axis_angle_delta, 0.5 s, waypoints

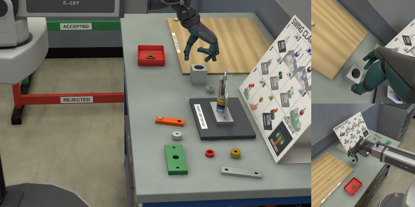R 652 165 952, -10 -2 -99, 98 16 -11, 65, tips 15 0 124, 19 96 121, 4 65 118, -9 31 78, -18 32 70. Camera 589 -1377 1661, -5 86 -50, 100 7 3

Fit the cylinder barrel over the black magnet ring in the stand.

position: 0.0 0.0 -0.1; gripper: 9.3; thumb: 0.0 -0.8 -0.2; index: 0.5 0.5 -0.1; middle: 0.2 3.4 0.5; ring: 0.0 0.0 -0.1; little: 0.1 0.1 0.0
